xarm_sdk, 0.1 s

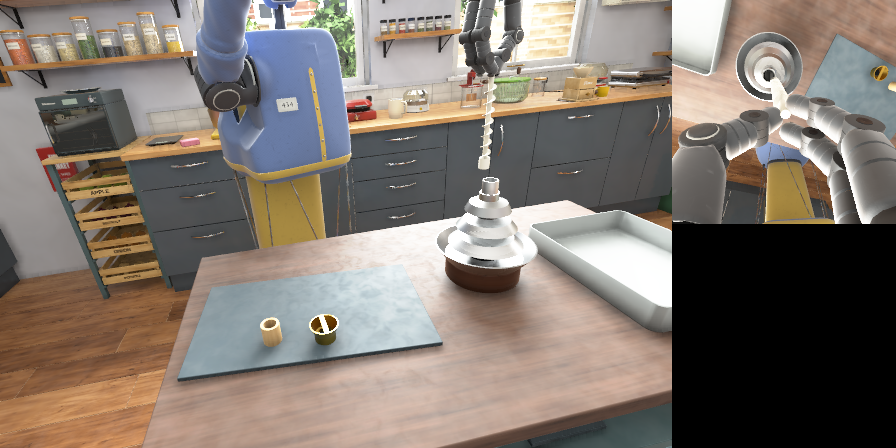R 811 109 1242, 4 -7 -100, -3 -100 7, 0, tips 0 -13 176, 15 11 179, -15 7 177. Base. Camera 1309 -487 1275, -81 40 -42, 48 87 -8
arm.set_servo_cartesian([811.0, 109.0, 1242.2, 176.0, -2.2, -1.5])
arm.set_gripper_position(0)
arm.move_thumb(0.0, -12.7, 176.2)
arm.move_index(15.2, 11.1, 178.7)
arm.move_middle(-15.2, 6.7, 177.0)
base.move(0.0, 0.0, 0.0)

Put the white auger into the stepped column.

arm.set_servo_cartesian([813.8, 129.9, 1235.8, 176.4, -2.2, -1.9])
arm.move_thumb(0.0, -8.8, 175.2)
arm.move_index(15.2, 6.2, 177.4)
arm.move_middle(-15.2, 6.6, 177.3)
base.move(0.0, -0.1, 0.0)
